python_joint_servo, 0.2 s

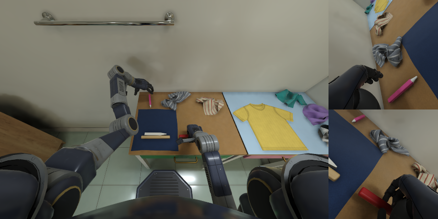R joints 6 -21 -15 122 -9 -65 6, 356 -148 815, 0 0 -100, 100 4 0, 5, tips 17 32 106, 18 60 108, 7 45 63, -10 42 56, -22 42 51. L joints -8 54 31 49 14 -89 -99, 648 146 883, 25 3 -97, -14 99 0, 96, tips 15 12 123, 21 -106 124, 4 -106 125, -13 -107 122, -28 -104 102. Torso joints 596. Base. Head 0 54. Camera 106 0 1447, 58 0 -82, 0 -100 0
right.servo_j([0.101, -0.369, -0.267, 2.128, -0.160, -1.128, 0.103])
right.gripper.move(0.005)
right.move_thumb(0.017, 0.032, 0.106)
right.move_index(0.018, 0.060, 0.108)
right.move_middle(0.007, 0.045, 0.063)
right.move_ring(-0.010, 0.042, 0.056)
right.move_little(-0.022, 0.042, 0.051)
left.servo_j([-0.137, 0.945, 0.537, 0.856, 0.241, -1.551, -1.736])
left.gripper.move(0.096)
left.move_thumb(0.015, 0.012, 0.123)
left.move_index(0.021, -0.106, 0.124)
left.move_middle(0.004, -0.106, 0.125)
left.move_ring(-0.013, -0.107, 0.122)
left.move_little(-0.028, -0.104, 0.102)
torso.move(0.596)
base.move(0.000, 0.000, 0.000)
head.move(0.002, 0.951)

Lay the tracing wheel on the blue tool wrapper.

right.servo_j([0.072, -0.306, -0.388, 2.120, -0.272, -1.208, 0.250])
right.gripper.move(0.000)
right.move_thumb(0.017, 0.036, 0.104)
right.move_index(0.019, 0.053, 0.104)
right.move_middle(0.007, 0.044, 0.063)
head.move(-0.001, 0.951)
